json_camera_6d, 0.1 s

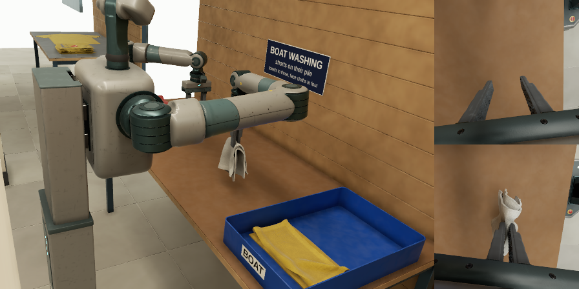R 72 -4 1543, -7 91 40, -93 8 -36, 9. L -103 -135 1803, -8 91 40, -87 14 -48, 59. Base. Camera 1611, 8 -91 -40
{"right": {"position": [0.072, -0.004, 1.543], "rotation": [0.363, 0.396, -0.843, -0.929, 0.082, -0.361], "gripper": 0.009}, "left": {"position": [-0.103, -0.135, 1.803], "rotation": [0.493, 0.384, -0.781, -0.867, 0.135, -0.480], "gripper": 0.059}, "base": [0.000, 0.000, 0.000]}

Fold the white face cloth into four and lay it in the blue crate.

{"right": {"position": [0.088, -0.020, 1.523], "rotation": [0.389, 0.386, -0.836, -0.918, 0.088, -0.387], "gripper": 0.005}, "left": {"position": [-0.104, -0.135, 1.803], "rotation": [0.493, 0.384, -0.781, -0.867, 0.135, -0.480], "gripper": 0.059}, "base": [0.000, 0.000, 0.000]}
